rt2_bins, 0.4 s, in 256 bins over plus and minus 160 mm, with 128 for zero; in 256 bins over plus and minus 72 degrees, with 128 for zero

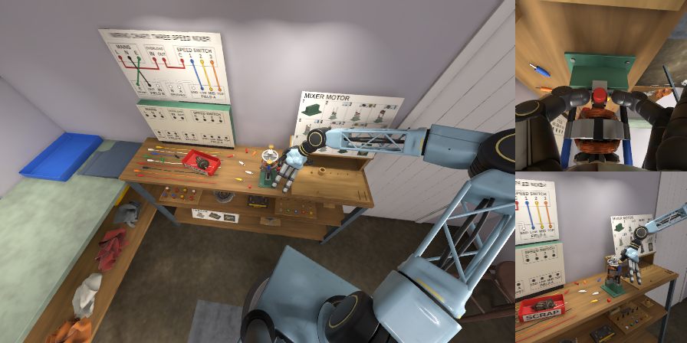R 527 430 80, -23 47 -85, -90 -43 1, 29, tips 0 -27 158, 30 124 157, 0 25 160, -30 116 164. Camera 14 242 807, 50 31 -81, 53 -85 0

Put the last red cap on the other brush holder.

0 134 109 143 127 128 128 207 128 128 128 128 128 128 128 128 128 128 130 126
